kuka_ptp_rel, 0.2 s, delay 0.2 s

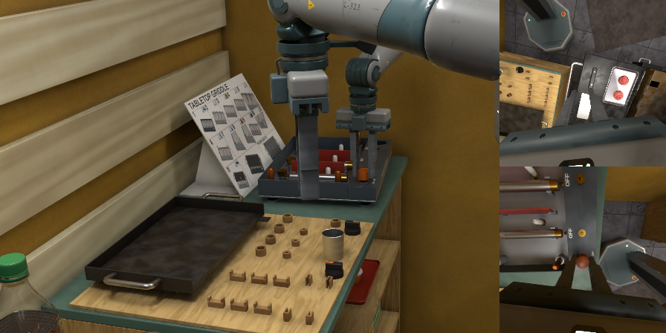R joints 43 93 -67 138 -107 73 166, 324 -453 944, 0 -1 -100, -88 47 0, 30. L joints 113 56 -98 110 106 -97 54, 542 328 1199, 0 0 -100, 0 100 0, 28. Torso joints 794. Base. Camera 629 1234 1528, -1 -95 -31, -100 3 -6

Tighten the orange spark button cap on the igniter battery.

R: PTP_REL {A1 -0.01, A2 0.03, A3 -0.01, A4 -0.02, A5 0.04, A6 -0.08, A7 -0.03}
R: GRIP(45.0)
